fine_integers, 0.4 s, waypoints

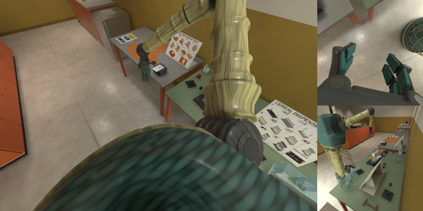R 735 -345 1010, 0 -2 -100, -76 65 -1, 76. Base. Head -34 57. Camera 108 -39 1635, 45 -31 -84, -56 -83 0
73517,-34531,101043,13057,-28475,230,7644,0,0,0,-5988,9992

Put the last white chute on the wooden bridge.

73457,-34729,100970,12952,-28517,210,7644,9212,-914,-2034,-5971,9989
